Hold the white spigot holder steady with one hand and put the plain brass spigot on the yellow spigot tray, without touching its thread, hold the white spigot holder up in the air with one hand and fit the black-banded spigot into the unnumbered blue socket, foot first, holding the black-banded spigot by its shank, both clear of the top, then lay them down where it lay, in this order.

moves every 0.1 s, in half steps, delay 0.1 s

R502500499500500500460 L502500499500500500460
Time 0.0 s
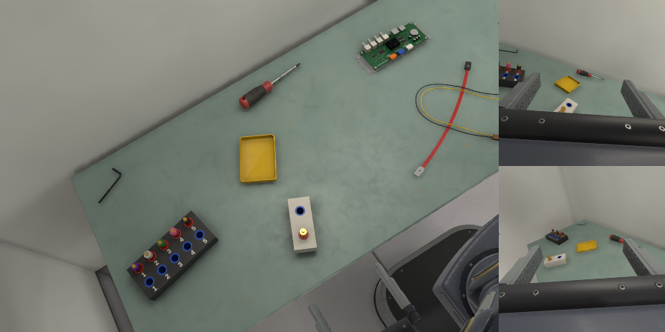C566 R591664373400509496497516599110e680592347 L511674273453507588584473547110e536595244

R493506495502500499460 L500510507496502500460
R479514487502498496460 L494526517488502500460
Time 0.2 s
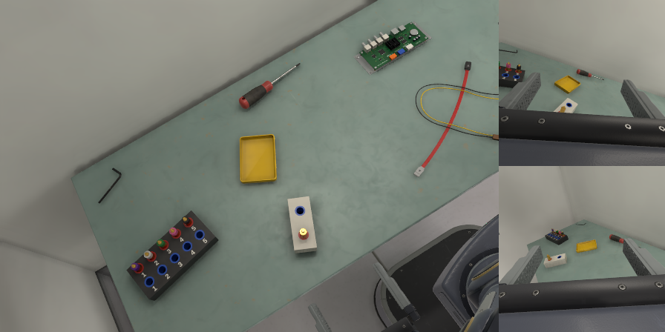C566 R590664372401509496497516599110e680593348 L511675274453508588584473547110e536595244

R459526478502496492500 L487548533478504499500
R441540467503496489460 L481570546468506498500
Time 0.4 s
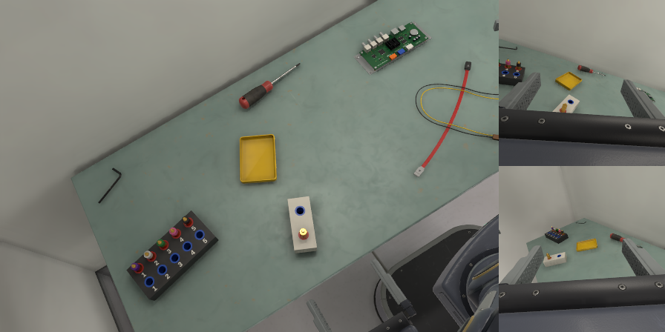C566 R586667370401512495496515599093e678593350 L509680277455514588585476548097e535596244

R428550461505496488460 L477580553464508498460
R421554456506494487460 L476584554461508497460
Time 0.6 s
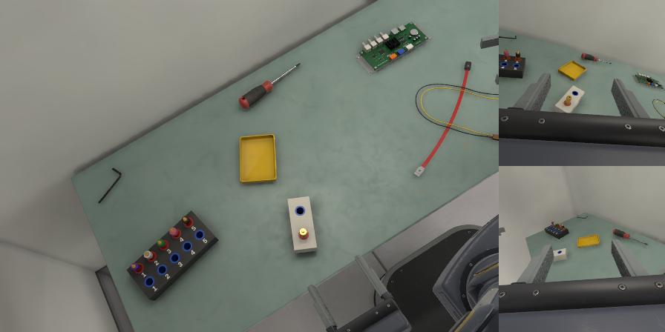C566 R578672366402516493496514599064e673595356 L507688283458526587586482548068e533596245

R421554456507494484460 L477584553461508497462
R423554455507494484460 L479584552460508498500
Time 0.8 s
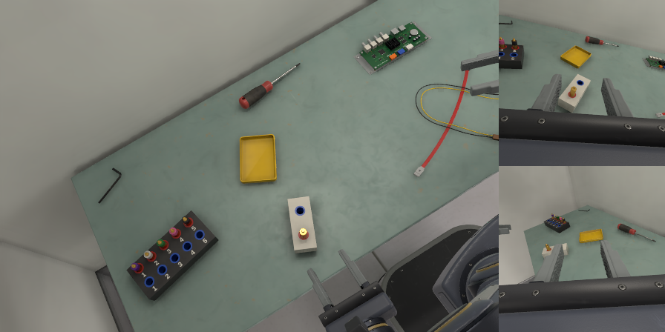C566 R570678362403521491494512599035e666598362 L504697288460538584587487547040e531597246

R420556454507494484472 L478584550460508498500
R420556454508494486500 L479580547461506497500
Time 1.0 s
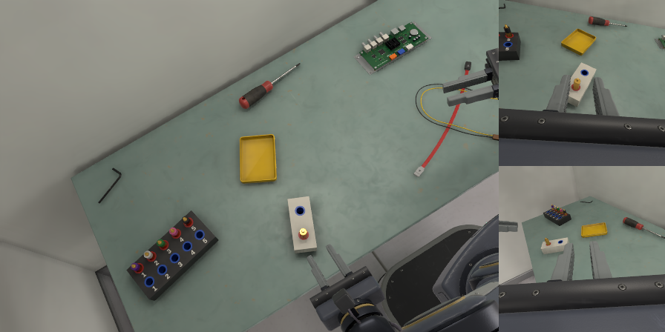C566 R561684357404527490492510599007e657601367 L501706294463550579589494546030e527599248

R421556456507494484500 L483564538468506498500
R421556456505494485500 L490544527478504499500
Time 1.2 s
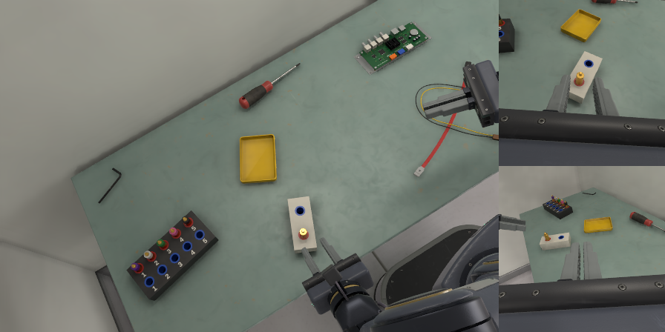C566 R553690353406533488490508599005e646603369 L499714299466559573590498544030e524601250

R420554454505494485500 L495524515488502500500
R424554456508494486500
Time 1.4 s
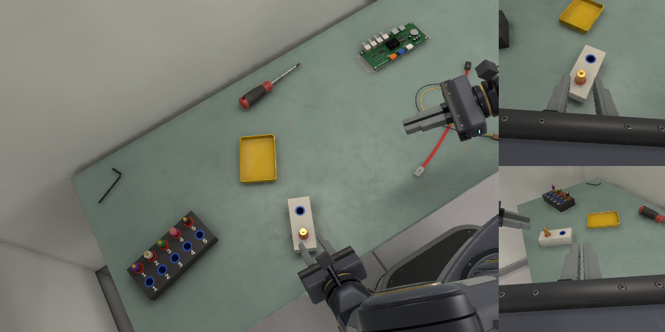C566 R544696348408538487488506599005e635606368 L498717300466563570590500543030e522602252

R424554456508494486500
R421554456506496487500
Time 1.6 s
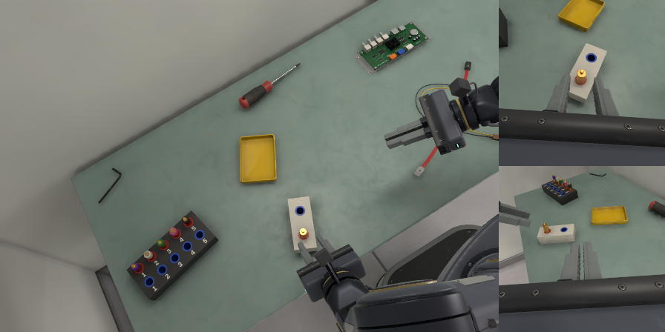C566 R536702343411543485486504599005e625609366 L498717300466563570590500543030e522602252

R421554456505496485500
R424552456507494484500
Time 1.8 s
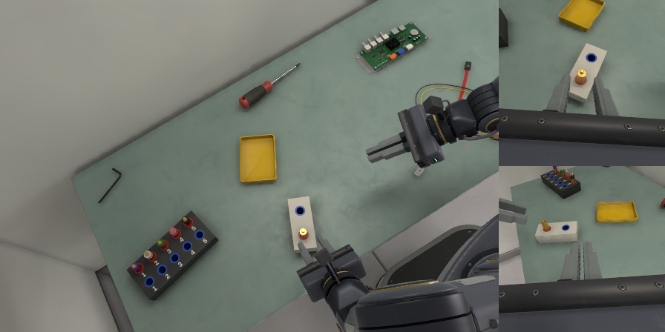C566 R527708339413548485485503599005e615612362 L498717300466563570590500543030e522602252

R426550460508494486500
R432546463506496487500e429528442
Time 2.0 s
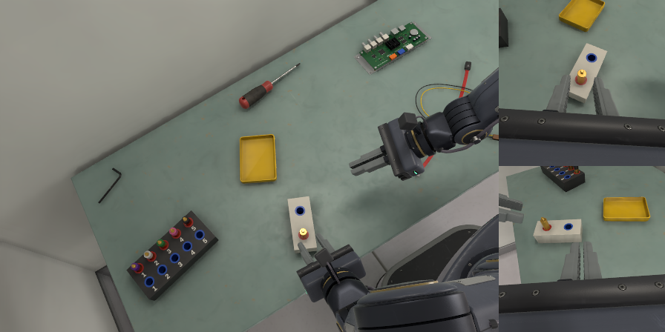C566 R519713334416553484482501598005e607616357 L498717300466563570590500543030e522602252

R449536472504496491500e444520444
R467522480503498494500e464514458
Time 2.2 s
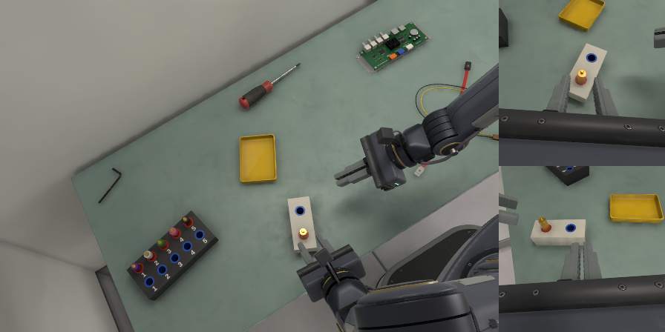C566 R512718331419556483480500598005e601618351 L498717300466563570590500543030e522602252

R486510492e482508478
R496502498e492502491
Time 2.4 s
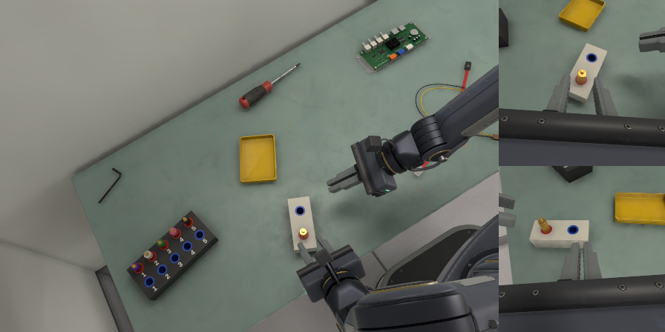C566 R510719330420558484481500598005e599619348 L498717300466563570590500543030e522602252

Re498500497
hold
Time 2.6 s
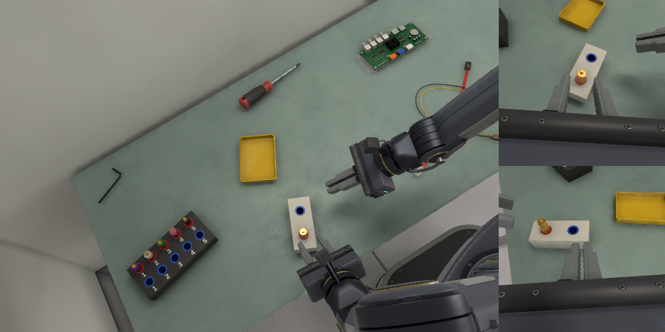C566 R510719330420558484481500598005e598619348 L498717301466563570590500543030e522602252

hold
hold
hold
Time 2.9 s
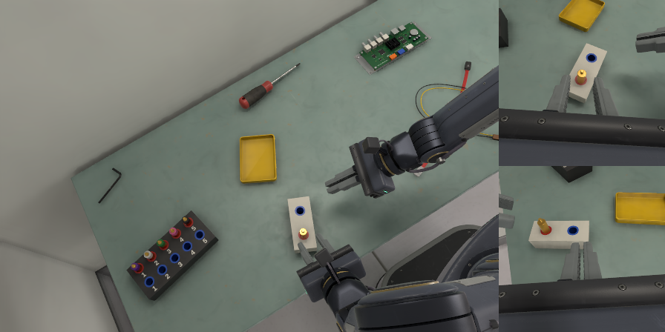C566 R510719330420557484481500598005e598619348 L498717300466563570590500543030e522602252

R504496500 L503496498
hold
hold
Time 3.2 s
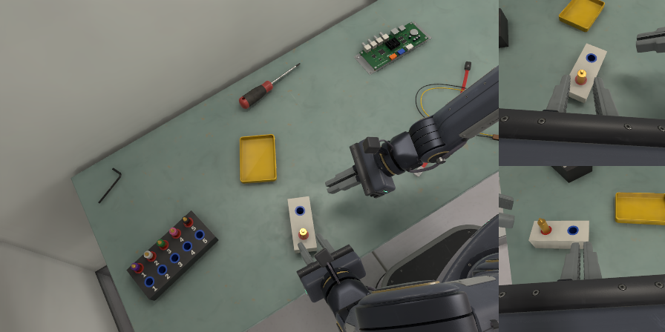C566 R510719330420557484481500598005e599619348 L498717300466563570590500543030e522602252

hold
R488504495 L500508504
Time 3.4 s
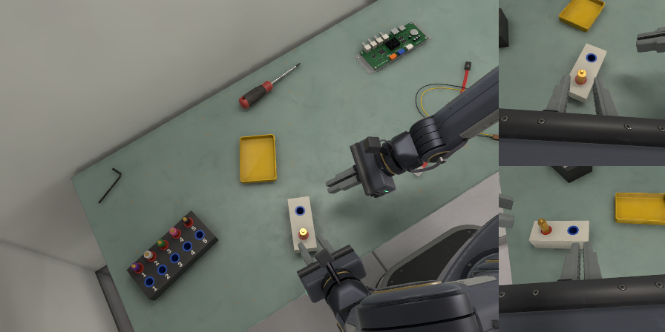C566 R510719330420557484481500598005e599619348 L498717300466563570590500543030e522602252

R471510494500498500500 L499518510
R450516490 L494530517
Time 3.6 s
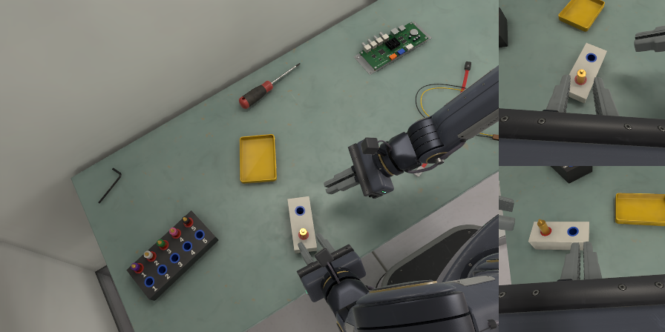C566 R507720329420557484480500598005e597621348 L498719301466563570590500543030e520604252

R440522489 L491536521
R441526486 L492536523
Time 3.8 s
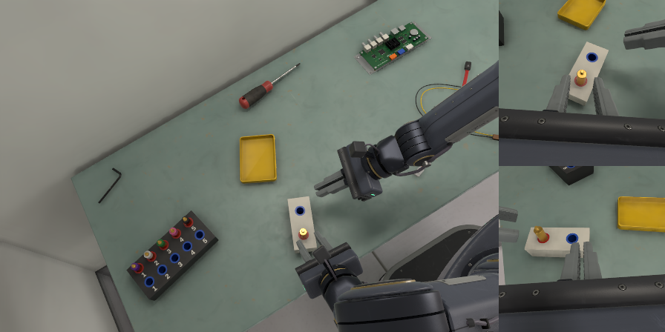C566 R501723328420558483480500598005e593626347 L497723304467563570590500543030e515608254

R449530488 L492530523
R467528491 L493524520
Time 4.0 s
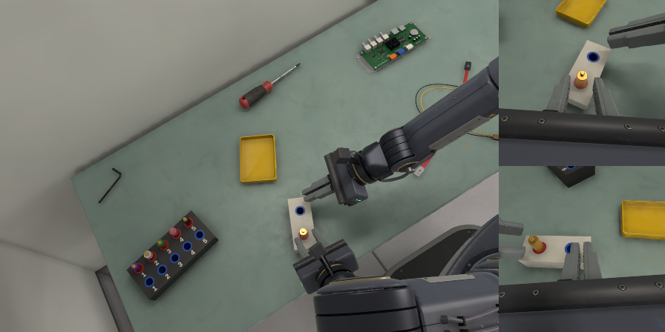C566 R495726327420558483480500598005e590631346 L496726306466563570590500543030e511612255

R484528496 L494520517
R495520499 L495514515e484518505
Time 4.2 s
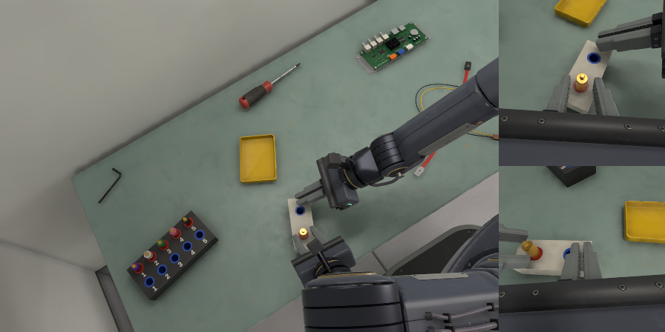C566 R493729326420558483480500598005e588634346 L495729308466563570590500543030e508614257

R502512499 L497508511e489512502
L499504505e494506501
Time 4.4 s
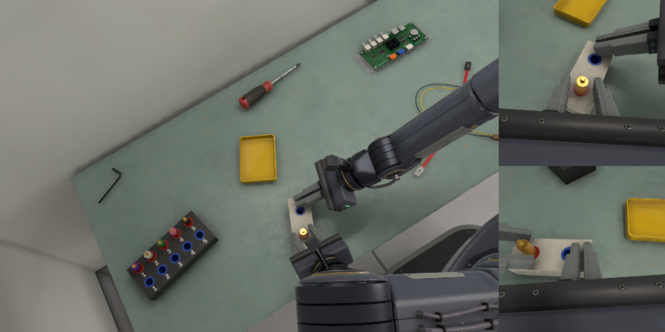C566 R492731327420557483480500598005e587635345 L494730309466563570590500543030e507616257

R504502500 Le497502502
hold
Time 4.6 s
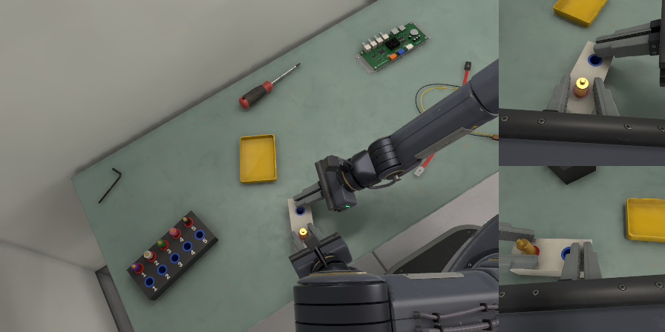C566 R492731327420557483480500598005e587635345 L494730310466563570590500543030e507616257

L503498501500500500470
hold
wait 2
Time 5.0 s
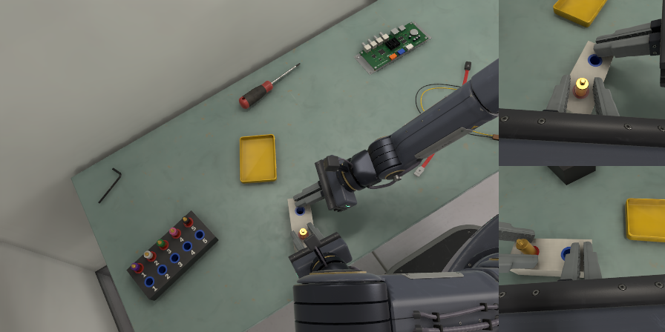C566 R492731327420557483480500598005e587635345 L494730310466563570590500543030e507616257

hold
L503498498
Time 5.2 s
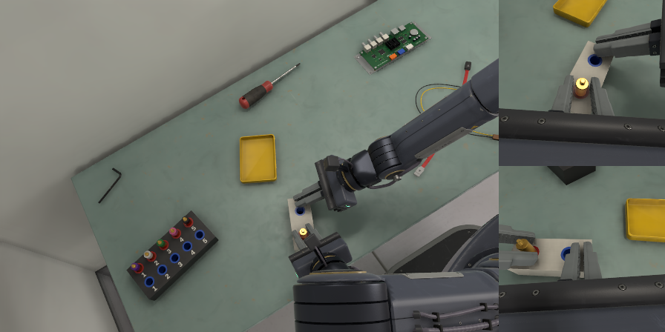C566 R492731327420557483480500598005e587635345 L494730310466563570590500543015e507616257

hold
hold
L502480499
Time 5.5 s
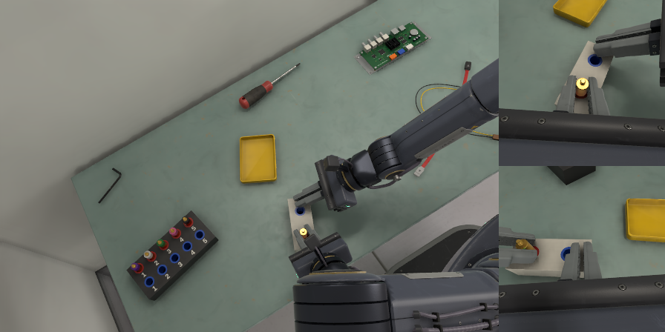C566 R492731327420557483480500598005e587635345 L494730310466563570590500543015e507616257

L502462499
L502448499
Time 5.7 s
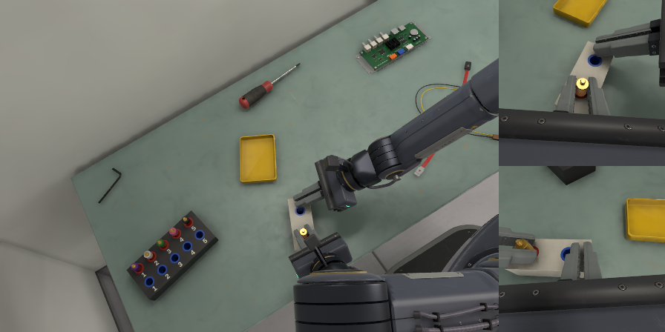C566 R492731327420557483480500598005e587635345 L494728310467563570590499543015e510612257

L498448504
L471458517500502500500
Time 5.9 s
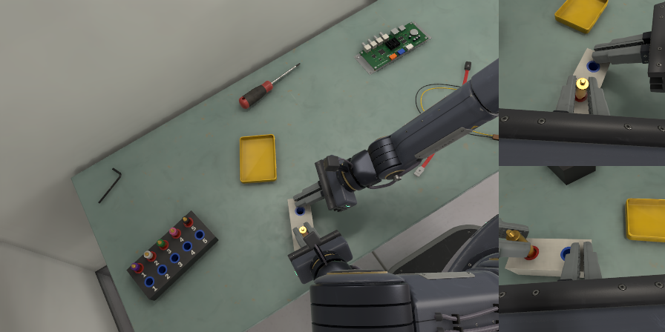C566 R492731327420557483480500598005e587635345 L494723310466563570590500543015e515607256

L442476536500506500500
R502502499 L427494554500506500500
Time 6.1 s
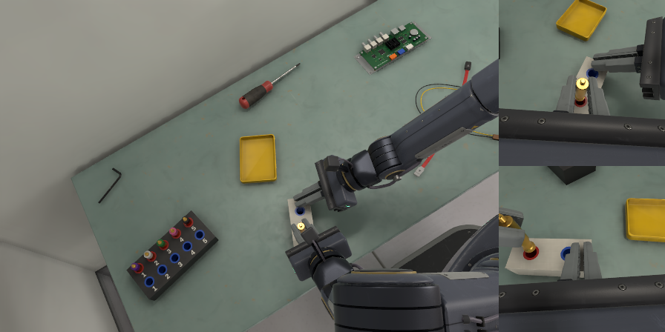C566 R492731327420557483480500598005e587635345 L490719312467563570591500542015e517606256

L429500569500506500500
L438502580501506502500
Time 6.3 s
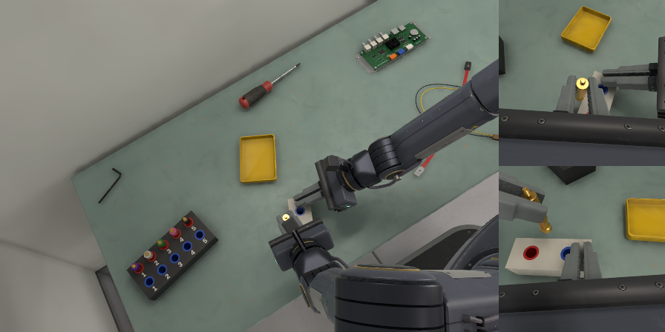C566 R492731326420557483480500598005e587635345 L482719318469563571592499540015e514608259

L448502586499506503500e468530528
L457502592498506501500
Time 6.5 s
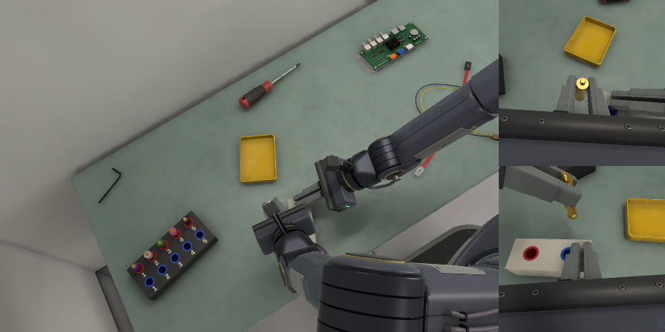C566 R492731327420557483480500598005e587635345 L475719327471563572593500538015e511611262

L463502596500508500500
L475502596501508502500
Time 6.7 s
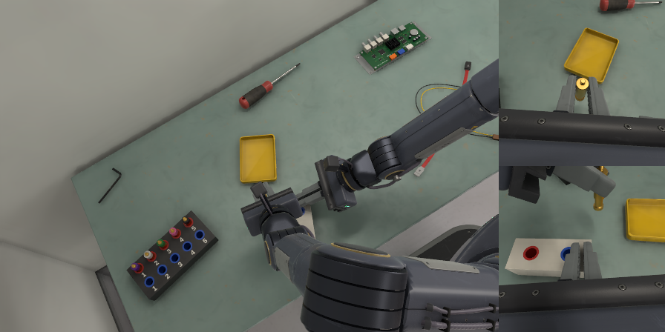C566 R492731326420557483480500598005e587635345 L470720337473564572594500535015e507614266

L485504597501506502500
L501508592500504500500
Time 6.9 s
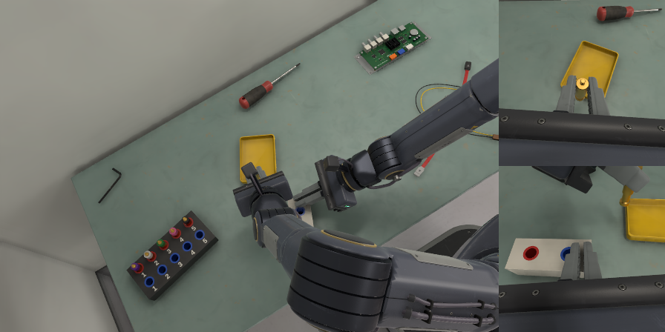C566 R492731327420557483480500598005e587635345 L468721348475563573595500533015e505618271

L509514576500504500500
L511520542
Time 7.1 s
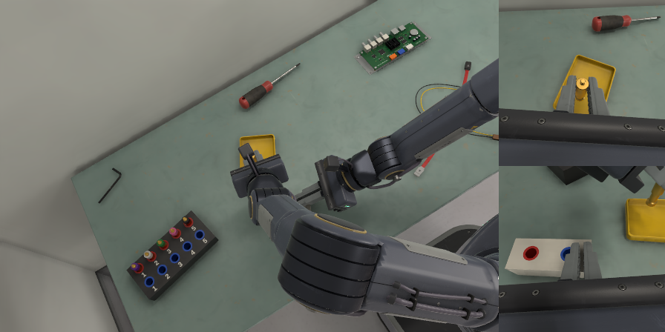C566 R492731327420557483480500598005e587635345 L468722357476563573595500531015e503621276

L506524515
L503516501
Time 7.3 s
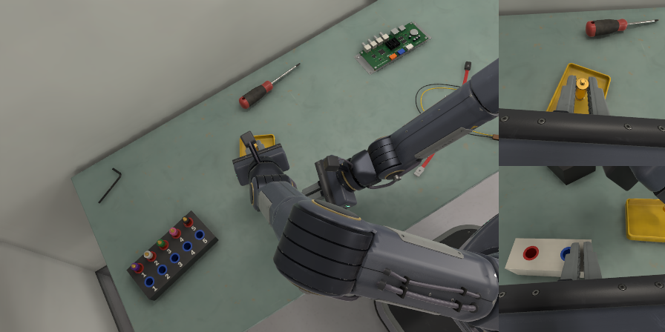C566 R492731327420557483480500598005e587635345 L468724361476563574595500531015e503623279

hold
hold
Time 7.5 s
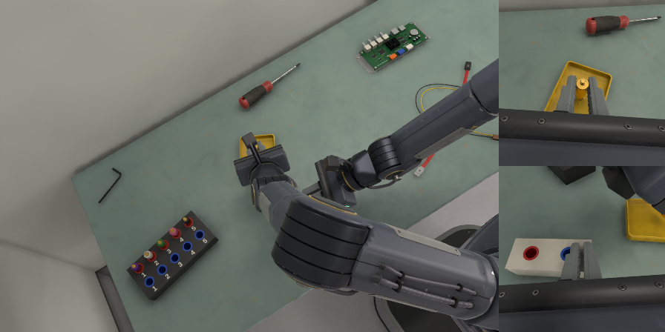C566 R492731326420557483480500598005e587635345 L468726361476563574595500531015e502623279

hold
L503500498
L503506498
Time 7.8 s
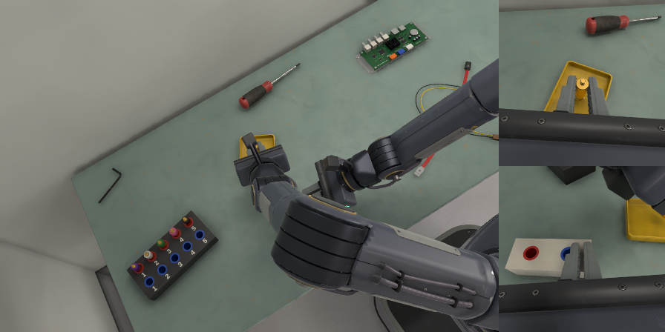C566 R492731327420557483480500598005e587635345 L468726361476563574595500531015e502623279

L503510498
L503510501
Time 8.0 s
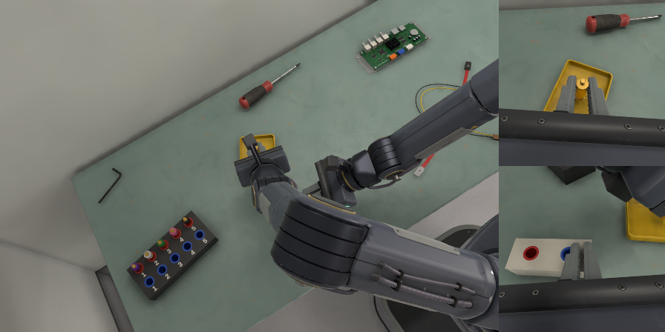C566 R492731327420557483480500598005e587635345 L468727361476563574595500531015e502624280

L503508501
L503508501
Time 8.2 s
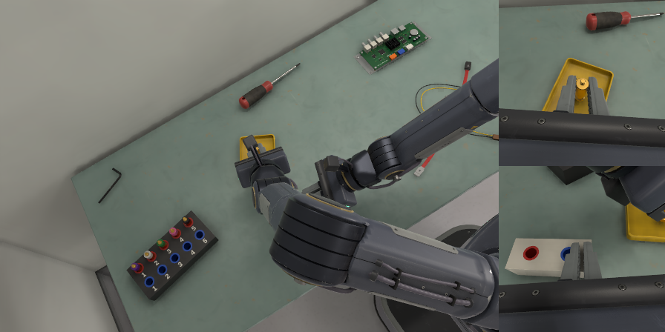C566 R492731327420557483480500598005e587635345 L469729361476563574595500531015e502625280

L502508499
L502506499
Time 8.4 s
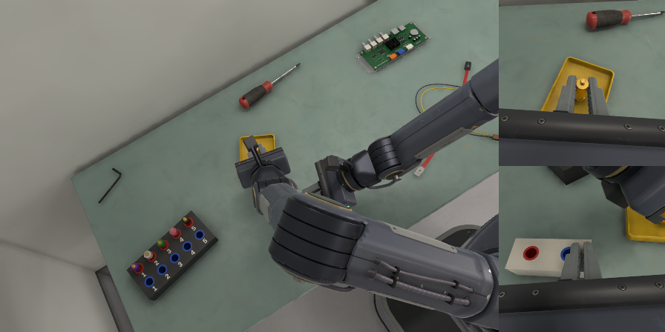C566 R492731326420557483480500598005e587635345 L468730361476563574595500530015e501626281

L503504498501500502519
hold
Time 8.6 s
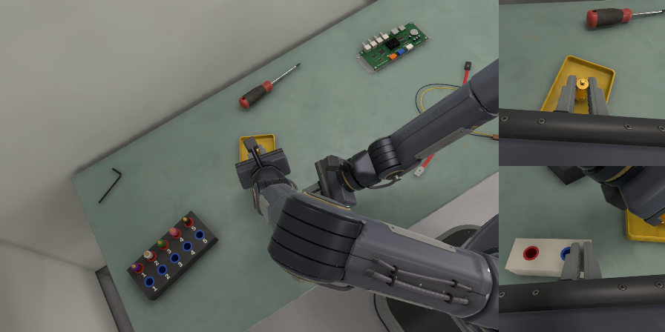C566 R492731326420557483480500598005e587635345 L468730361476563574595500531015e501626281

L503500498500500500500
hold
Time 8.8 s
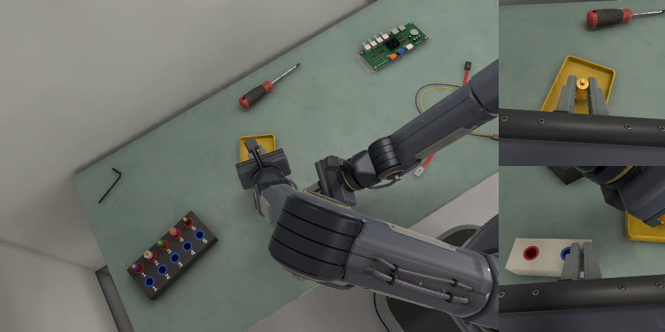C566 R492731326420557483480500598005e587635345 L469730361476563574595500530022e501626282

hold
hold
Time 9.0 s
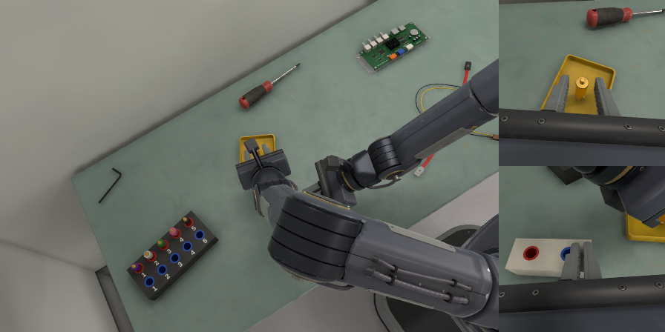C566 R492731326420557483480500598005e587635345 L469731361476563574595500531034e501626281

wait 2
R510486501 L504478495
R520470507500500500525 L504456491500498500492
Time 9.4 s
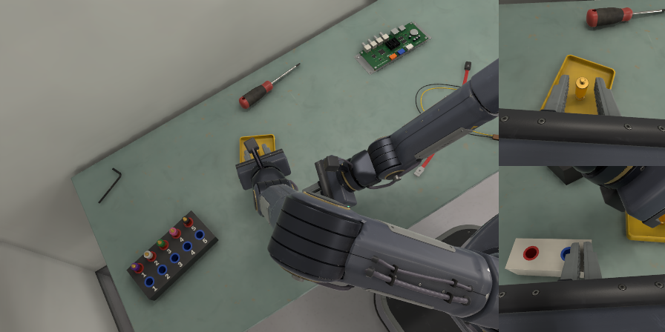C566 R492731326420557483480500598005e588634345 L469730361476563574595500530034e501625281

R534458527 L500434479500492500500
R545462550500498500500 L494428469500486500500
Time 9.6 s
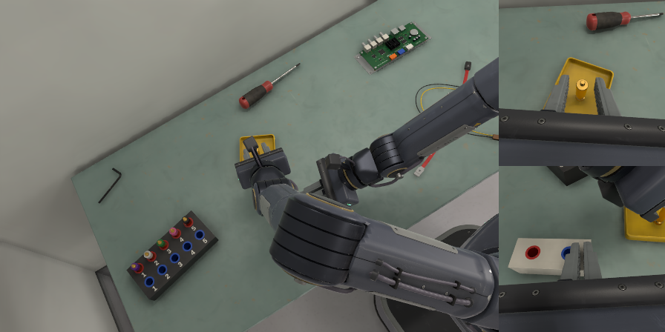C566 R495727328420557483480500598005e591630347 L469725359475563574595500532034e504620278

R552472569 L483452463501476502500
R557480582501498502500 L471480462501466502500
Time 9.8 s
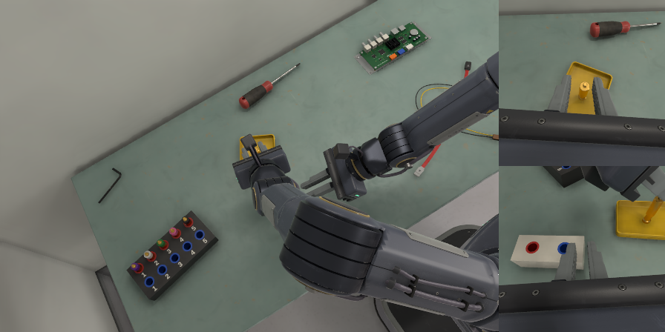C566 R500723334420557483479500598028e596628355 L467717356471563572593500538026e508614277

R557486585499496503500e576510606 L465498460501460502500
R558486587e588524615 L460498456502458503500
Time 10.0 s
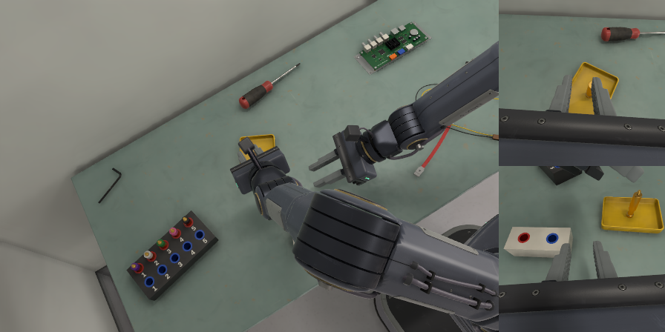C566 R506722343420557483479500598030e604628365 L464717352461562568587500550026e511612281

R558486587 L465498456502460503500
R558486584500496500500 L464498454501460502500e527492554
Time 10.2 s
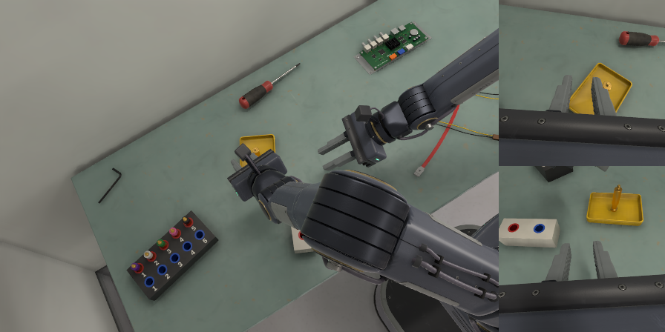C566 R511720352420556481478500597030e613630376 L459717347451561562579501562026e513611285

R555488579 L468502456501462502500e536496574
R554488580e640632606 L471502462499464503500e551504604
